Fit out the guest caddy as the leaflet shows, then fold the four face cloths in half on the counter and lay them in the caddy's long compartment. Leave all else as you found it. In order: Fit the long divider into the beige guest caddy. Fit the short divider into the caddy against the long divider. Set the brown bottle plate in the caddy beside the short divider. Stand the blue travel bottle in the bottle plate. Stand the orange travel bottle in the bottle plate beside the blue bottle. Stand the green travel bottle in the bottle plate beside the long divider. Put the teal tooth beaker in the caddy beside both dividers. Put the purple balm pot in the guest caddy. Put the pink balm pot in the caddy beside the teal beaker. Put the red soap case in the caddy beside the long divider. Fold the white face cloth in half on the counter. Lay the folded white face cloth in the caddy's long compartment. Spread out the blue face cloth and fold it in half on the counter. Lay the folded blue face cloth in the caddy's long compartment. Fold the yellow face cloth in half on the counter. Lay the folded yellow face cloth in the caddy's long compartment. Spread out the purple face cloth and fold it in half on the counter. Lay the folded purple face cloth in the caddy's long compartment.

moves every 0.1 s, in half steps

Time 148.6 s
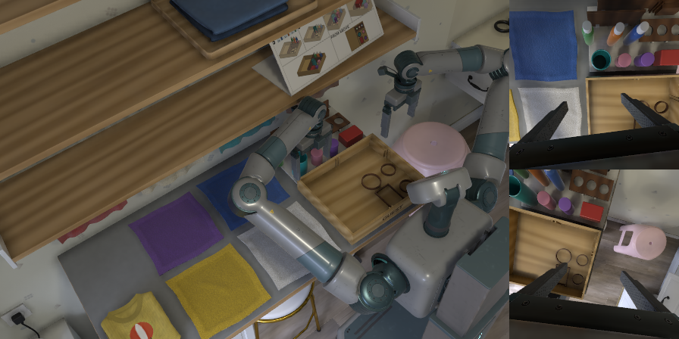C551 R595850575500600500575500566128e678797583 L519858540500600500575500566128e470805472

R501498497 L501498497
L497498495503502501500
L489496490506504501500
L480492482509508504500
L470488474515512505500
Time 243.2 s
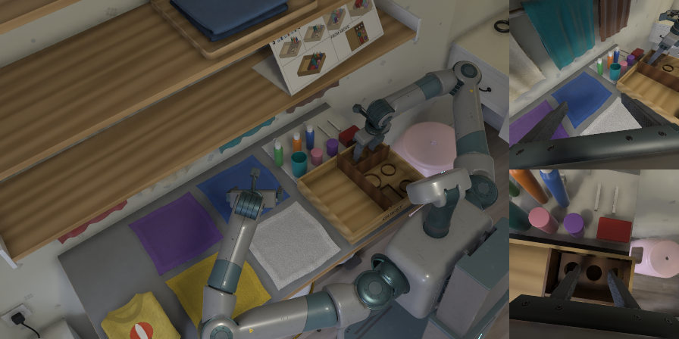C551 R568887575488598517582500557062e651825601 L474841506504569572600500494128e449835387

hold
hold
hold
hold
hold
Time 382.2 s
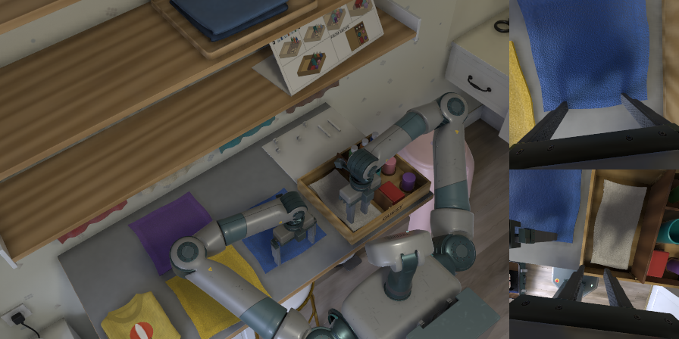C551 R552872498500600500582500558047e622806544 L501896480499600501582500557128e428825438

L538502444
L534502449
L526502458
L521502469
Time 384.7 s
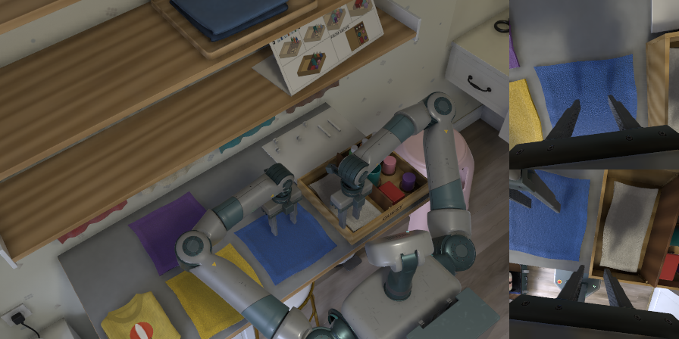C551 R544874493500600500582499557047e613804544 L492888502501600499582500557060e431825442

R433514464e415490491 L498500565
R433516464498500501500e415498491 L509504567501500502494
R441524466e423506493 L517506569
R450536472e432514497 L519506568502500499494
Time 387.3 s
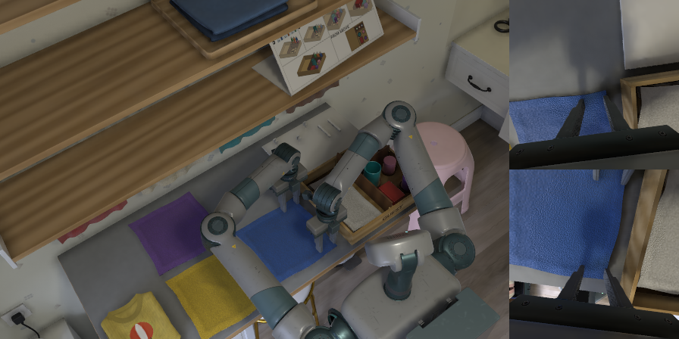C551 R527894485500600500582500557047e585811544 L498895527500600499582500557045e447831460

R501504497 L501504497
R501506497 L501506497
R499506498 L501506497
R499504498
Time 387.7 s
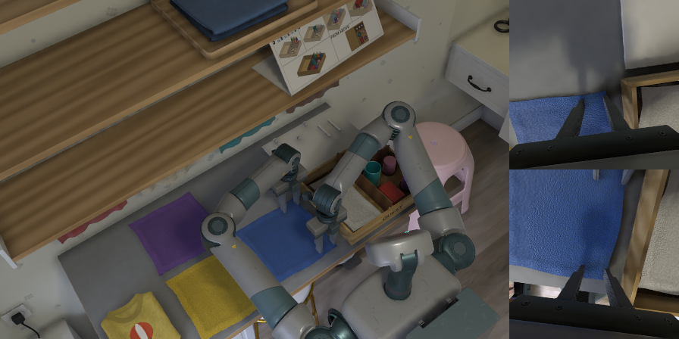C551 R527895485500600500582500557047e585812544 L498896527500600499582500557045e446831460

R500504500
R502506499
R502506499500500500497
R501506497500500500496
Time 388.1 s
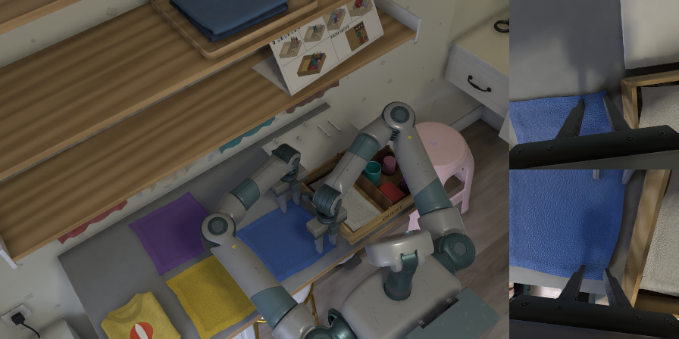C551 R527896485500600500582500557043e585813544 L498896527500600499582500557045e446831460

R502506499500500500490 L501504497500500500490
R501504497
hold
L501504497500500500497
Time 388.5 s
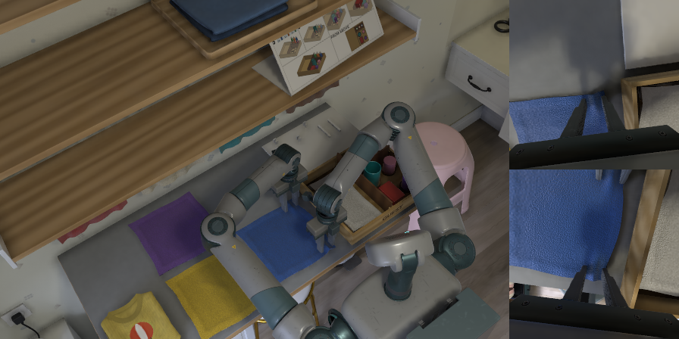C551 R527896485500600500582501557035e585813544 L498896527500600499582500557033e446831460

hold
hold
R502504499500500500490 L501504497499500498490
R502504499500500500490
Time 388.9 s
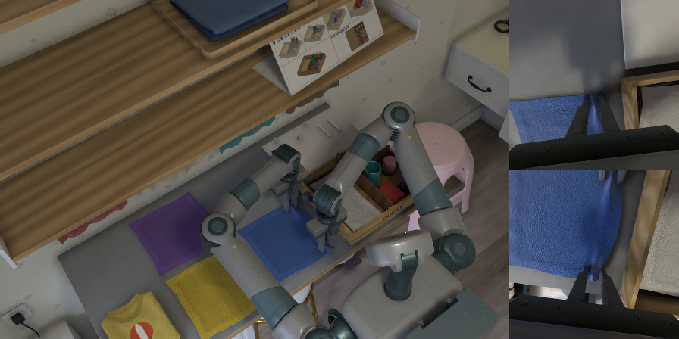C551 R527896485499600500582501557026e585813544 L498896527500600499582500557024e446831460

R502502499500500500496
R502504499
hold
hold
R501504497501500497490 L500502500500500500490
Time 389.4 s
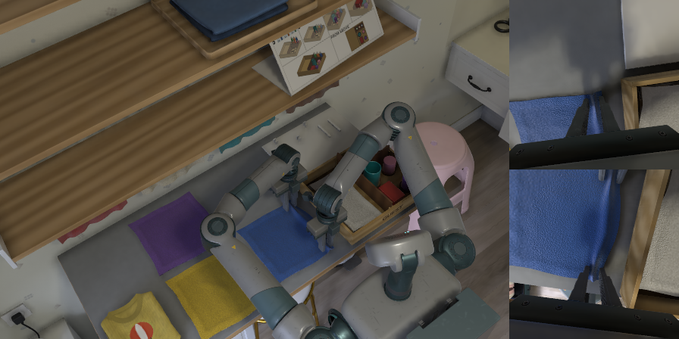C551 R527896485499600500582501557014e585813544 L498896527501600499582500557024e446831460

R501504497501500497490 L500504500500500500490
R501504497499500498497 L502504499500500500494
hold
hold
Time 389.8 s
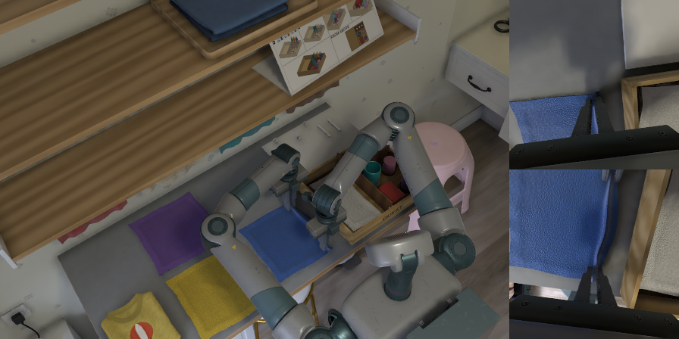C551 R526896485500600499582500557012e585813544 L498896527500600499582500557011e446831460

R502504499500500500500
R502504499500500500494 L501504497500500500494
R502504499500500500494 L501504497500500500494
hold
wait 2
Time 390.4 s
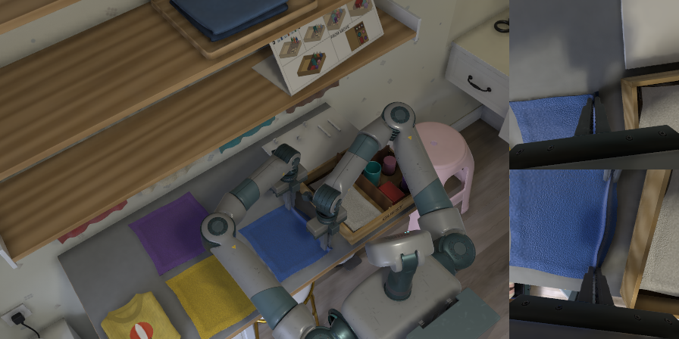C551 R526896485500600499582501557006e585813544 L498896527500600499582500557005e446831460

R502504499502500499490 L501504497500500500490
hold
hold
hold
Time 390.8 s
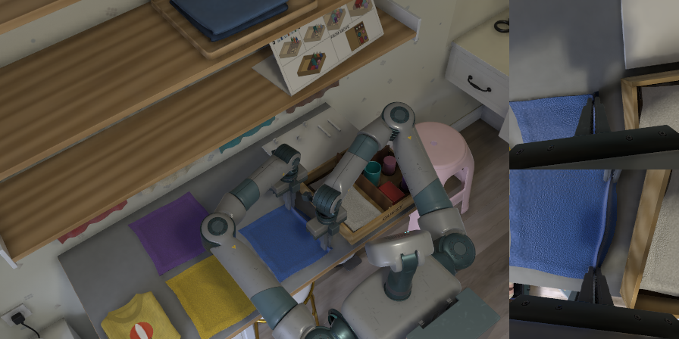C551 R526896485500600500582500557005e585813544 L498896527500600499582500557005e446831460

hold
R501494497501500497500 L498496497502498499500
R497484495502500496500 L495486496505498497500
R492472491503500493500 L490472492506498494500
R484462486505500492500 L485460488506500491500
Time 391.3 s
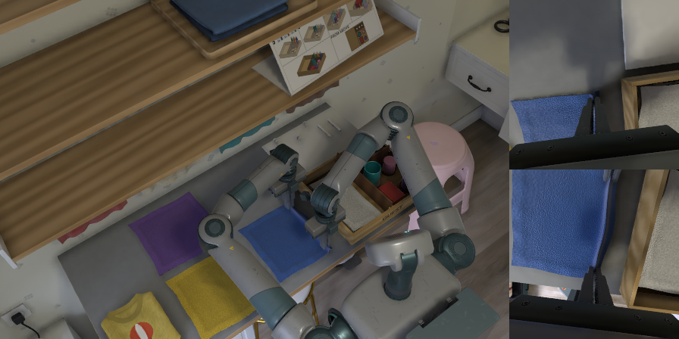C551 R526893484502600501582498557004e583811543 L497893526502600501582497558005e445831459

R481458484506500491500 L481456484506500491500
R477460481506500491500 L477458481506500491500
R474464481508500490500 L471464480506500491500
R470466478506500491500 L470468478506500491500
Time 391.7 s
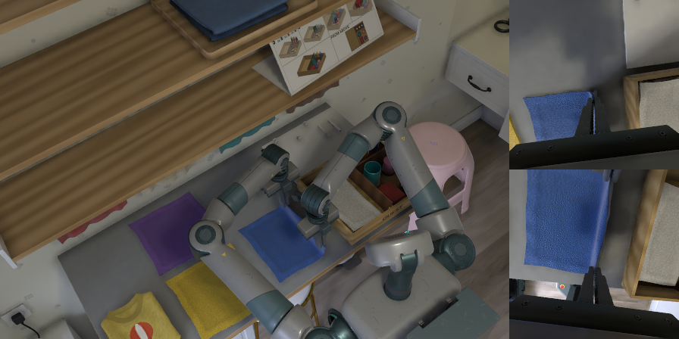C551 R522887481507600505582491557004e576806538 L493887523507600505582491557005e439829453

R466470476506500491500 L466470476506500491500
R465474474506500491500e445476461 L465474474506500491500
R463478474506500491500e443478457 L463478474505500490500
R462484472506500491500 L462482472505500490500
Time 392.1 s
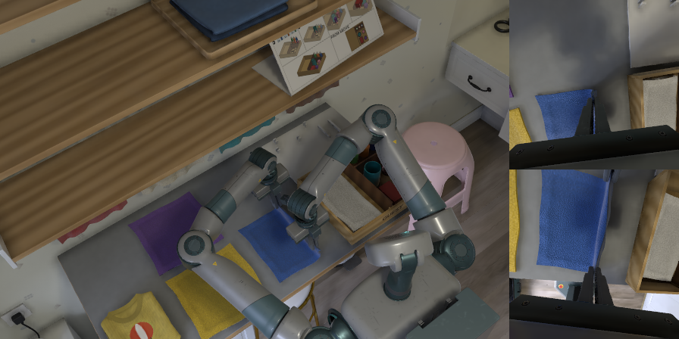C551 R515882477513599508581485556004e567801531 L487882519513599509581485557004e432829445

R462488472506500491500 L462488472506500491500
R462492472506500491500 L460492473506500491500
R462496472506500491500 L462498472506500491500
R462502472506500491500 L462500472506500491500
